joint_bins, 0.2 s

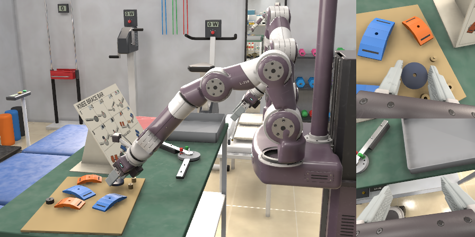R joints 79 7 26 128 79 40 29, 251 -442 134, 64 -1 -77, 0 -100 0, 94. L joints 1 12 84 43 90 15 74, 597 134 47, 64 -26 -72, -37 -93 0, 49. Torso joints 678. Base. Camera 89 1379 614, 22 -94 -26, -98 -22 -2

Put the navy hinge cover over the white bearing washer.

128 128 128 128 128 128 128 255 128 122 116 144 120 128 136 110 128 128 128 128
